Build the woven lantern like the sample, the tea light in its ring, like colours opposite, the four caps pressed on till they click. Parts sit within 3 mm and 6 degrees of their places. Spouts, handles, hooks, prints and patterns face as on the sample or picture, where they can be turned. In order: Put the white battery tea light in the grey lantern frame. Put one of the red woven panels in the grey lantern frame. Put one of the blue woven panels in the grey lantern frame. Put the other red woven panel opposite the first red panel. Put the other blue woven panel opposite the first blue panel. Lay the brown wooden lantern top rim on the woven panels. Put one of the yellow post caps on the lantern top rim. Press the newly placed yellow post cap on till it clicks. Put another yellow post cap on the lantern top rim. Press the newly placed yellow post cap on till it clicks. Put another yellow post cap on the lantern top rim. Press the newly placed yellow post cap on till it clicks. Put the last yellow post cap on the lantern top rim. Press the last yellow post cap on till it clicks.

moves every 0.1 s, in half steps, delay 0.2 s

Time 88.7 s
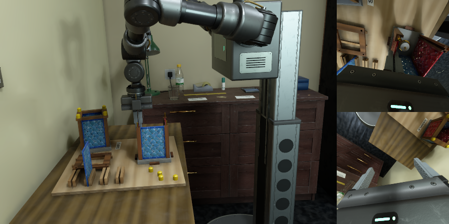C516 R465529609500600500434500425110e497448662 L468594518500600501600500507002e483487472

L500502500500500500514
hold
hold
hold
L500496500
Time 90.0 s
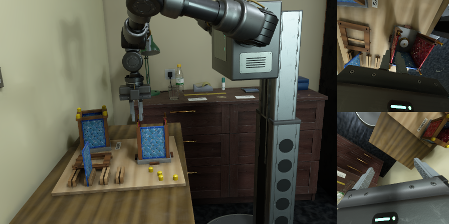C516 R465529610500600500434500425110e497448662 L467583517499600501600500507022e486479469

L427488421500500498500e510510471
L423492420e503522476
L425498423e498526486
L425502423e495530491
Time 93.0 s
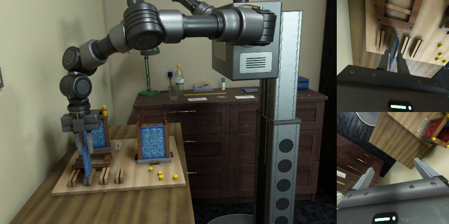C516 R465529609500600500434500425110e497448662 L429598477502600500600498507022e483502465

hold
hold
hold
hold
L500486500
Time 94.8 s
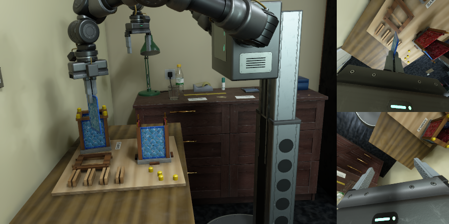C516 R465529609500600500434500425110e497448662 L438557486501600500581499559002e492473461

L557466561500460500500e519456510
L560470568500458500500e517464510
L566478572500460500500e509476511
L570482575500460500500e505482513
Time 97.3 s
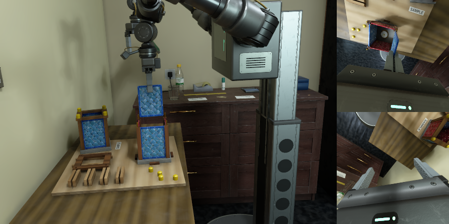C516 R465529610500600500434500425110e497448662 L480562532500600501492499600002e488467476

L500556500
L500568500
L498574500
L500576500
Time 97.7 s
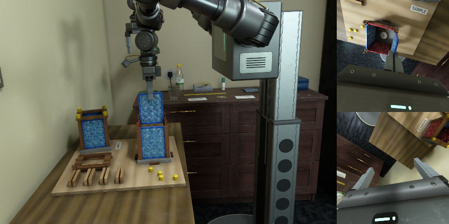C516 R465529610500600500434500425110e497448662 L480572532500600500493500600002e484475478

L500572500
L500560500
L500548500
L500532500e495518507
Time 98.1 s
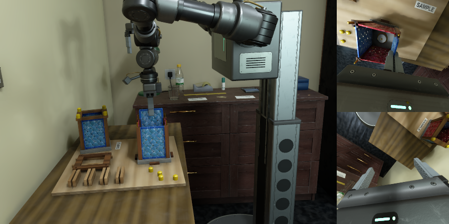C516 R465529609500600500434500425110e497448662 L480586532500600500493500600002e481485479

L502520500e497510508
hold
hold
hold
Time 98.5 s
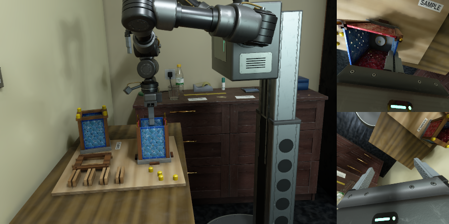C516 R465529609500600500434500425110e497448662 L480594532500600500493500600002e480491481

hold
L500500500500500500514
hold
hold
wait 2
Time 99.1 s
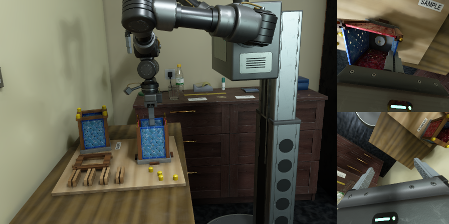C516 R465529609500600500434500425110e497448662 L480594532500600500493500600002e480491481

hold
L500498500
L500488500
L500474500
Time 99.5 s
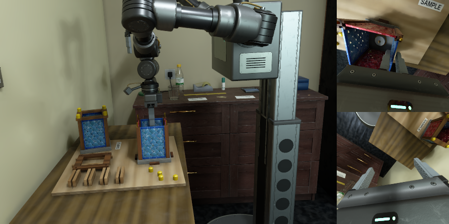C516 R465529609500600500434500425110e497448662 L480594532500600500493500600016e480491481

L500460500500502500500
L500448498500506500526
L498436498500516500500
L496428498500526500500
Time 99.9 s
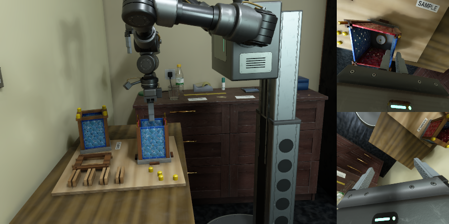C516 R465529609500600500434500425110e497448662 L480588532500600500494500600016e481487480

L489424493500532500500
L479424489500536498500e526438485
L468432484500538498500
L456444477500538500500
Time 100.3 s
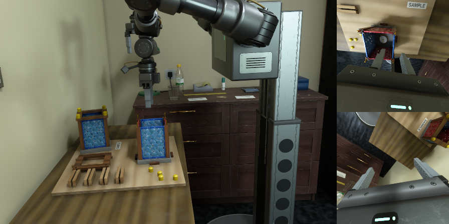C516 R465529610500600500434500425110e497448662 L478573531500600500513500599042e484476477

L439464469500538500500
L426482461500538500500
L419500456500538500500
L420512458500538502500
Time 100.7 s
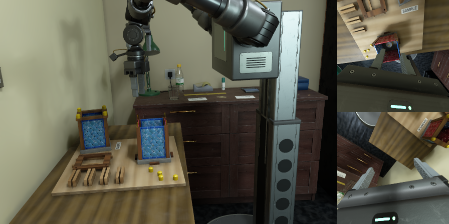C516 R465529610500600500434500425110e497448662 L468562525500600500540500592042e489467473

L430524463500538502500e491514509
L439536469500538502500
L447546474500538502500
L454554478500538500500e481542510
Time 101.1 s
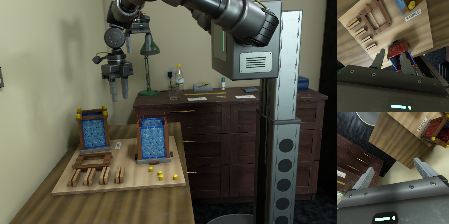C516 R465529609500600500434500425110e497448662 L452566517500600500563499577042e488469473

L462562481500538500500e479554506
L470570482500538502500e479558506
L476576485500538502500e482562502
L479578489500538502500e481570506
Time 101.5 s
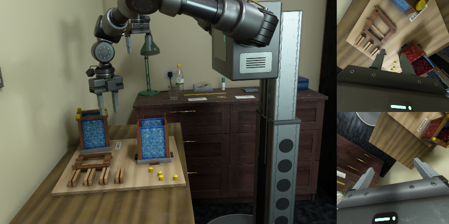C516 R465529610500600500434500425110e497448662 L443578512501600500582499557042e484478475

L483586492500538500500e483578504
L487590494500538502500e487572507
L492586497500536502500e491566507
L496578498500532500500e493566509
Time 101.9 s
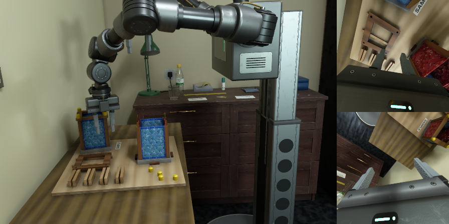C516 R465529609500600500434500425110e497448662 L438597510500600500596500529042e480496476

L498564500500524500500e493558507
L500546500500516502500e497536506
L502532500500510502500
L500516500
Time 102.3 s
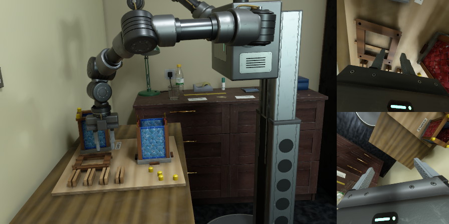C516 R465529609500600500434500425110e497447662 L438610510500600500599500512042e479506478

hold
L500500500
hold
hold
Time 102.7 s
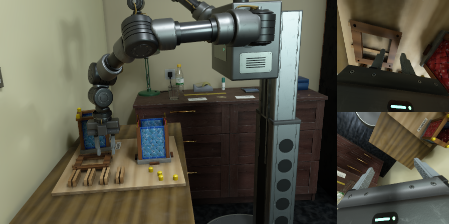C516 R465529609500600500434500425110e497448662 L438614510500600500600500509042e479509479

L500506502
L500512504
L500522504
L500528504
L502526504
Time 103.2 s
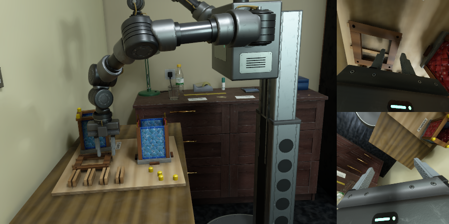C516 R465529609500600500434500425110e497448662 L438615510500600500600500510042e479510479

L500516502
L500506500
hold
hold
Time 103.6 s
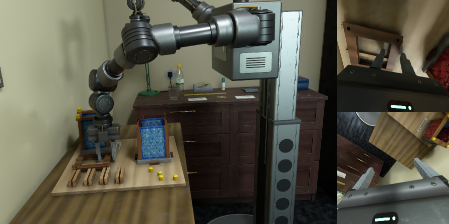C516 R465529609500600500434500425110e497448662 L438620511500600500600500510042e478514481

L500500500500498500474
hold
hold
hold
hold
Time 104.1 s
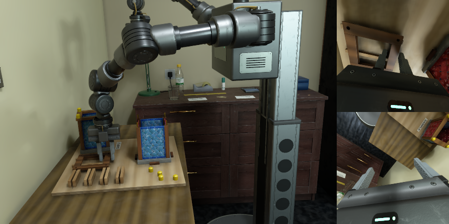C516 R465529609500600500434500425110e497448662 L438620511500600500599500510025e478514481

hold
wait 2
L502488498500498500500
L502472498500494500500
L500448500500484500500
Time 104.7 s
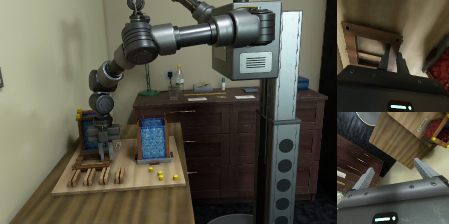C516 R465529609500600500434500425110e497448662 L438620511500600500599500510021e478514481

L500426502500474500500
L504412502500468500500
L506406503500464500500
L509406505500462500500
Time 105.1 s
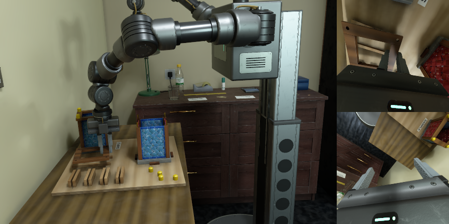C516 R465529609500600500434500425110e497448662 L438610511500600500598500521021e479507478

L513408508500462498500
L517414508500462498500
L521418511500462500500
L525426513500462500500e513446491
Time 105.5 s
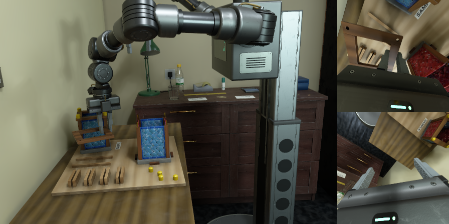C516 R465529609500600500434500425110e497448662 L440591512499600500589500546021e481496473

L528430515500462500500e514438500
L534434518500462498500e514442504
L542442523500462498500e516444502
L549450526500462500500e516452500
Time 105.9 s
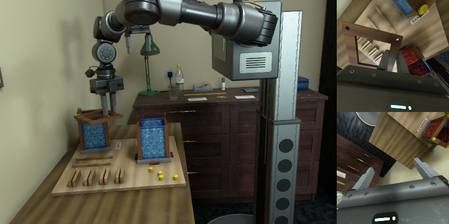C516 R465529609500600500434500425110e497448662 L444575514499600500572500569021e484484471

L553458528500462500500e516456500
L563466532500462500500e513460506
L570476537500462498500e509472507
L576490539500464498500e503488508
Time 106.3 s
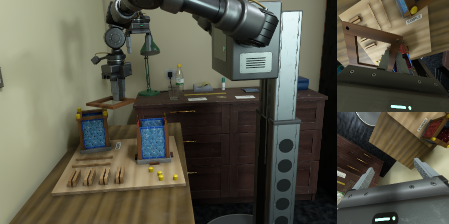C516 R465530609500600500434500425110e497448662 L454564520499600500550500586021e487474471

L574504539500464498500
L562524534500464500500
L547544526500462500500
L532558518500464498500
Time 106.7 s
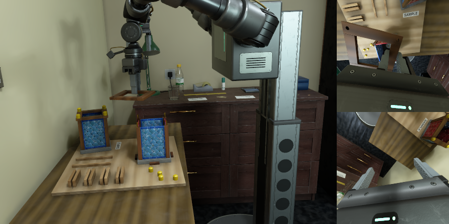C516 R465529609500600500434500425110e497448662 L470561527500600500526500597021e488470473

L519564510500468498500
L507558505500476500500
L502546500500484502500
L502530500500492500500
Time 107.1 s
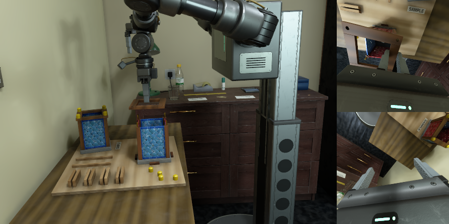C516 R465529609500600500434500425110e497448662 L477574532500600500498500600021e483481476

L502516500500496500500
hold
hold
hold
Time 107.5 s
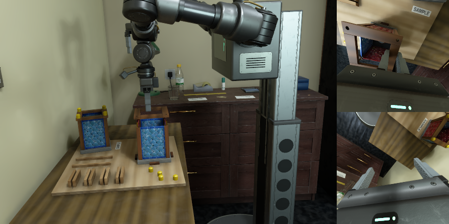C516 R465529609500600500434500425110e497448662 L477579532500600500492500600021e482485477

L500508500
L500516500
L500520500
L500520500
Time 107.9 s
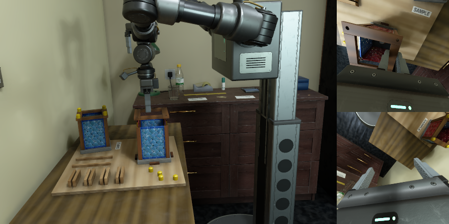C516 R465529609500600500434500425110e497448662 L477581532500600500492500600021e482485477

L500518500
L500518500
L500516500500500502500e498506504
L500514500
